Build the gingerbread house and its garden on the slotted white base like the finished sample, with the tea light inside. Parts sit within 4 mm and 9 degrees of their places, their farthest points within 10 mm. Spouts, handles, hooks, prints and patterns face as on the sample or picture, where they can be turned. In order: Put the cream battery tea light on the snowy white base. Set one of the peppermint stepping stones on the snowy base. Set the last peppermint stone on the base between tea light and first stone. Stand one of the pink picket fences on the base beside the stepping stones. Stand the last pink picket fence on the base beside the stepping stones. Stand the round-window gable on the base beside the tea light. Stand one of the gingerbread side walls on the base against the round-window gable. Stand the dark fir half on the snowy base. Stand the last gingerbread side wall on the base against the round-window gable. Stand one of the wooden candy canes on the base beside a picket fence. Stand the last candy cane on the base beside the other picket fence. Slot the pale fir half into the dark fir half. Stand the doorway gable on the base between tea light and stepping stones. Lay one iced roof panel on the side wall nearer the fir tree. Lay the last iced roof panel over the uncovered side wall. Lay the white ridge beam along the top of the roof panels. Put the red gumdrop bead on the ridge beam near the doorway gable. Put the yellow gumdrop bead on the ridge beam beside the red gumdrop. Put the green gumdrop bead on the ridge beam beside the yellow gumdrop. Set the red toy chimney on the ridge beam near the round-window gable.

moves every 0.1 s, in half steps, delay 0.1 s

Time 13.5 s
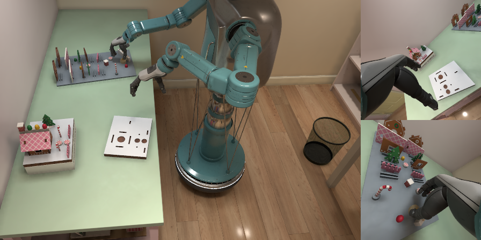C546 R427777627499600500408499540051t515514624i521580625m504580625e514728655 L481715486500600500599500513096t515512623i521394624m504394625e557663436

R512500513500482500500
R510500508500488500500
hold
R501500503
hold
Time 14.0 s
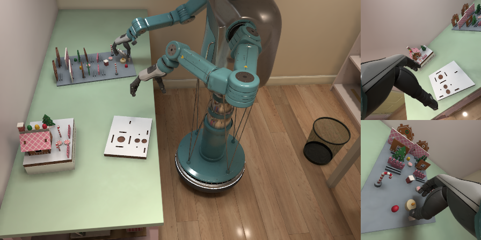C546 R431777630499600500403499525051t515514624i521580625m504580625e518727662 L481715486500600500599500513096t515512623i521394624m504394625e557663436

hold
hold
R500510500501500498500
R500522500
R500534500
R500540500
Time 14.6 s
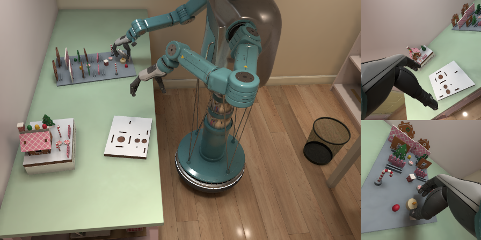C546 R431780630500600500403500525051t515514624i521580625m504580625e517727661 L481715486500600500599500513096t515512623i521394624m504394625e557663436

R502536501
R503524499
R500512500500498500500
hold
hold
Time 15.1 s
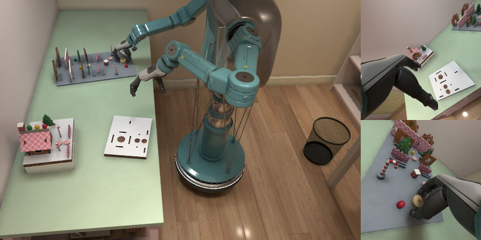C546 R431786630500600500403500525051t515514624i521580625m504580625e518729659 L481715486500600500599500513096t515512623i521394624m504394625e557663436

hold
Rt500506500i500495500m500495500
hold
Rt500506500i500495500m500495500
Rt500504500i500495500m500495500
Rt500504500i500495500m500495500
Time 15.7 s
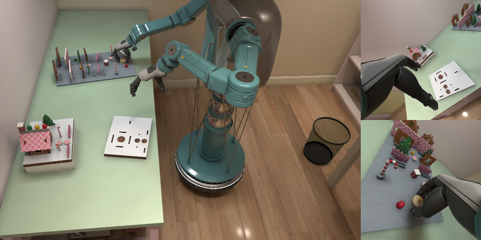C546 R431786630500600500403500525040t515520624i521575625m504575625e518729659 L481715486500600500599500513096t515512623i521394624m504394625e557663436

Rt500504500i500495500m500495500
Rt500504500i500495500m500495500
Rt500504500i500496500m500495500
Rt500501500i500498500m500495500
Rt500502500i500499500m500499500
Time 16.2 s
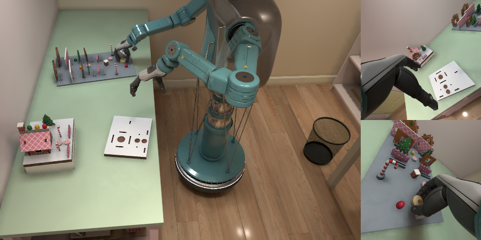C546 R431786630500600500403500525029t515523625i521569625m504567626e518729659 L481715486500600500599500513096t515512623i521394624m504394625e557663436

Rt500506498i500497499m500499499
Rt501511497i500494498m500498498
Rt501513497i500493498m500496498
hold
hold
Rt500511498i499493499
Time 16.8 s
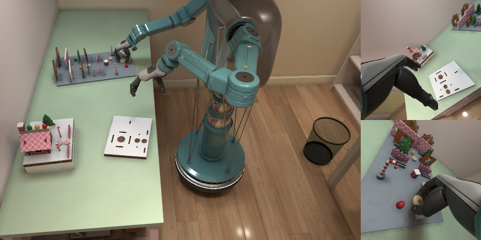C546 R431786630500600500403500525027t516525624i521568625m504567625e518729659 L481715486500600500599500513096t515512623i521394624m504394625e557663436

Rt500507498i499495499m500497499
Rt500507499
hold
R500498500
R500484500
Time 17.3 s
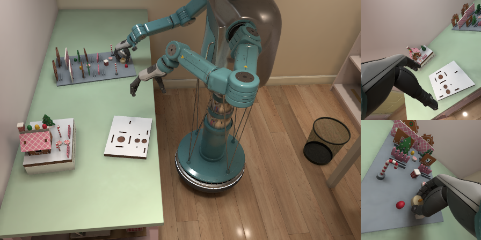C546 R431786630500600500403500525028t515525624i521568625m504567625e518729659 L481715486500600500599500513096t515512623i521394624m504394625e557663436

R500466500
R500448500
R500438500
R500434500
R500434500
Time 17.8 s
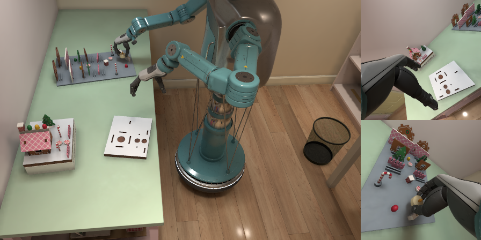C546 R431774630500600500403500525028t515525624i521568625m504567625e518727662 L481715486500600500599500513096t515512623i521394624m504394625e557663436

R500446500
R498460499
R500478500
hold
R500500500
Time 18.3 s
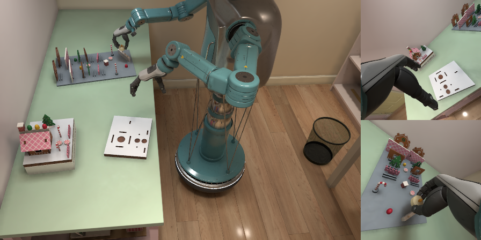C546 R431764630500600500403500525028t515525624i521568625m504567625e515724664 L481715486500600500599500513096t515512623i521394624m504394625e557663436

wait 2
B500501503
B501503511
B503507523
B504511535
B505514546
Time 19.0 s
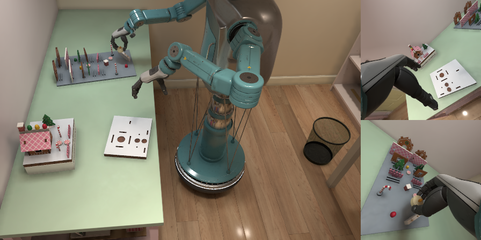C546 R429764624500600500402500521028t515525624i521568625m504567625e512724661 L484715482500600500599500516096t515512623i521394624m504394625e561663434

B505516556
B506518563
B506520569
B507522573
B507523575
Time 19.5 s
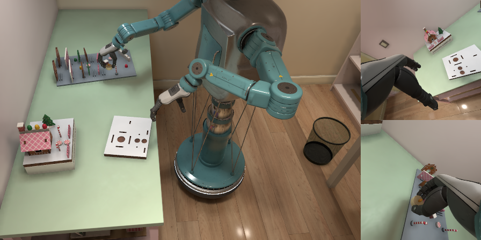C546 R419764580500600500400500499028t515525624i521568625m504567625e492724635 L505715454500600500593500538096t515512623i521394624m504394625e591663425

B507522574
B506521572
B506520568
B506518562
Rm500498500 B505516553
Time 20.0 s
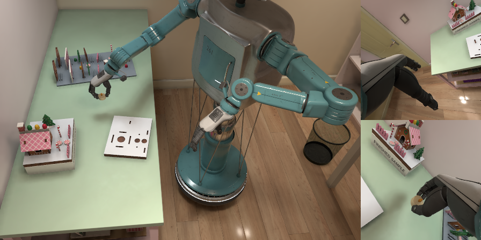C546 R422764524500600501404500471028t515525624i521568625m504567625e477724597 L539715426500600500578500562096t515512623i521394624m504394625e630663423

B504513544
B503510533
B502506522
B501502510
hold
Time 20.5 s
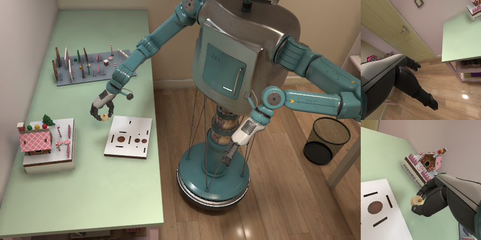C546 R430764494500600501410500457028t515525624i521568625m504568625e473724575 L561715416499600500568500574096t515512623i521394624m504394625e651663427

hold
hold
hold
hold
hold
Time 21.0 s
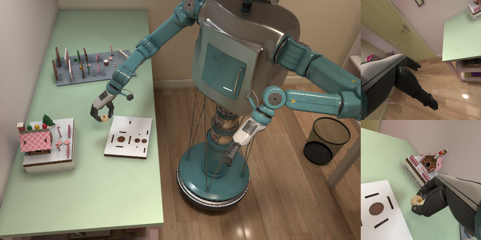C546 R430764494500600500410500456028t515525624i521568625m504568625e473724574 L562715416500600500567500574096t515512623i521394624m504394625e652663427

R509506495
R520514488500502500500
R535524482
R546530475498504499500
R553538469498504499500
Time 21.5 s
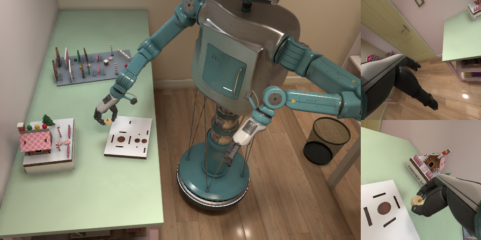C546 R436767491500600500410500457028t515525624i521568625m504568625e475726573 L562715416500600500567500574096t515512623i521394624m504394625e652663427

R556544468498504499500
R550544472498504499500
R541542477
R525536486
R511528494
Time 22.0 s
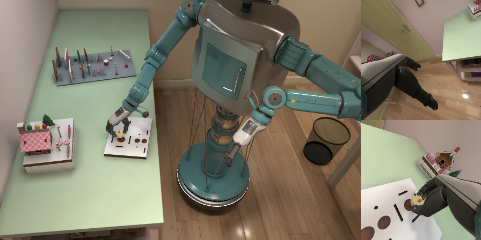C546 R448778483501600499408500460028t515525624i521568625m504568625e483732567 L562715416500600500567500574096t515512623i521394624m504394625e652663427

hold
R500504500
hold
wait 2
R500504500503502499500
R498508499504502500500
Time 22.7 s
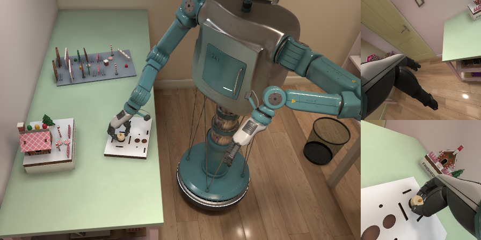C546 R449781483501600499408500460028t515525624i521568625m504568625e485733566 L562715416500600500567500574096t515512623i521394624m504394625e652663427

R498510499
R500510500502500501500
R500508500
R500506500
R500506500
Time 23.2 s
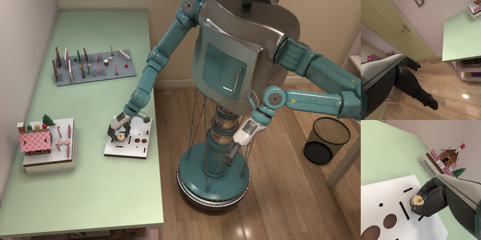C546 R448784483501600501408501461028t515525624i521568625m504568625e485733564 L562715416500600500567500574096t515512623i521394624m504394625e652663427

R500506500
R500504500
hold
hold
R500502500
R500504500
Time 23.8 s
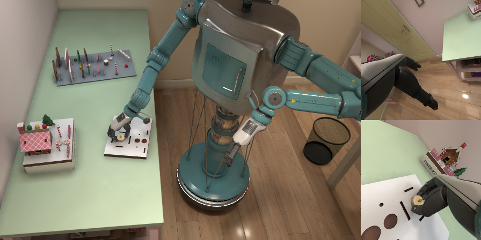C546 R448785483501600501408501461028t515525624i521568625m504568625e485733564 L562715416500600500567500574096t515512623i521394624m504394625e652663427

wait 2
Rt500506498i500497499
R498500499t500502500i500499500m500499500
Rt500499500i500501500m500501500
Rt500499500i500501500m500502500
Rt500498500i500502500m500503500
Rt500498500i500503500m500503500
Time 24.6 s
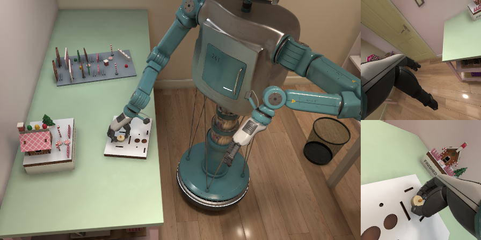C546 R448785483501600501408501461031t515523625i521569625m504569625e485733564 L562715416500600500567500574096t515512623i521394624m504394625e652663427

Rt500495500i500506500m500506500
Rt500492500i500509500m500509500
Ri500507500
hold
hold
